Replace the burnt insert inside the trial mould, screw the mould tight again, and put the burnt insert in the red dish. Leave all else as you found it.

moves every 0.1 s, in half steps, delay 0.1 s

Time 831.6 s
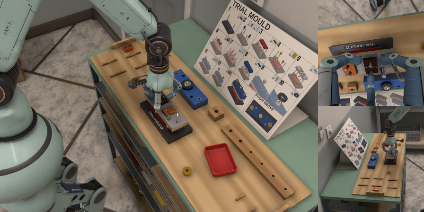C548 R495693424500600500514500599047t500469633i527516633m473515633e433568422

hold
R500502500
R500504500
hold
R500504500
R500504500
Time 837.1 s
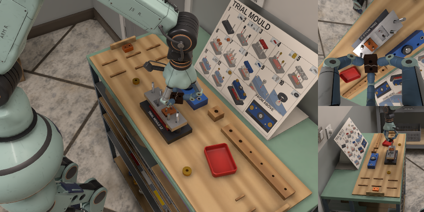C548 R513675407498600508579497562032t500474633i521512632m481511631e440572411

R566530431505572508500
R566534431505572510500
R564538433505570510500
R560542439505568510500
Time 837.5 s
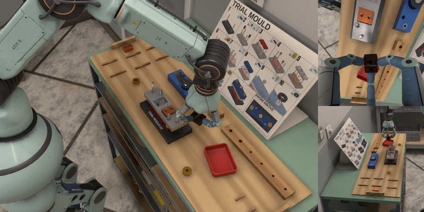C548 R527682391496599514599503511032t500474633i521511632m481511632e454586401

R551544444503562508500m503499499
R538540461501544506500
R522532478502526504500
R511518491
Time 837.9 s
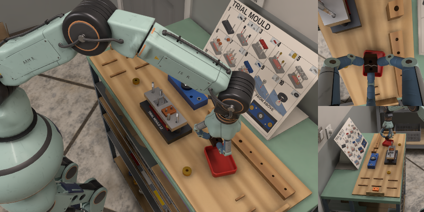C548 R537691381495598519596510472032t500474633i521512632m481511632e462599394

hold
R498498500498500498500
hold
hold
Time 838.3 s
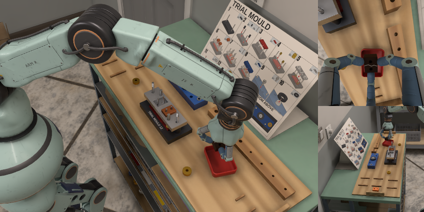C548 R537692380496598518595510469032t500474633i521512632m481511632e462599394

hold
R504518502500502500500
R506536503t500511493m502499499
R506542501500502500500
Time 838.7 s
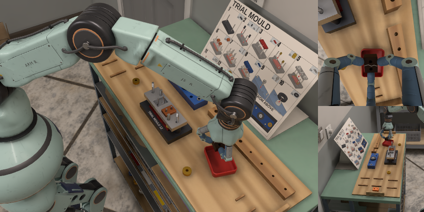C548 R538695381496598518594510468032t500474633i521511632m481511632e463602393

R502540500
R500536500
R500528502t500509495i489491492m502499500
R500516500t500503499i496496498m501500500
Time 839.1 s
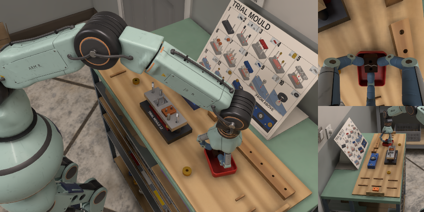C548 R538703380496598518594510468033t500474633i521512632m480511632e465606393

Rt500499500i501500500m499501500
R500498500t500496500i503501500m498502499
Rt500494500i505503500m496502500
Rt500496500m495502500
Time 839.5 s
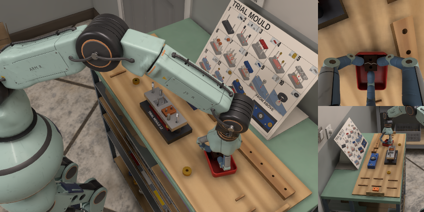C548 R538705381496598518594510468036t500472633i522512633m479512632e465606393

Rt500499500m496502501
hold
hold
hold
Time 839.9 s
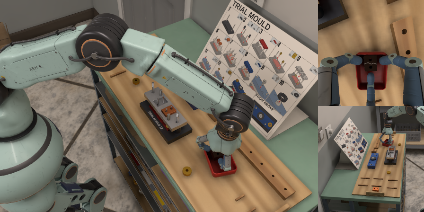C548 R538705381496598518594510468044t500469633i526515633m474514633e465606393

R500484500
R500466500
R495454506492500497500
R493452513482500496500
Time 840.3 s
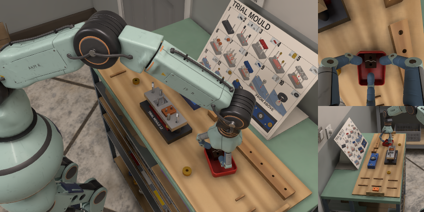C548 R538699381497599516594508468044t500469633i526515633m474515633e463601394

R490462519476500496500
R490472517474500496500
R495484512484500497500
hold
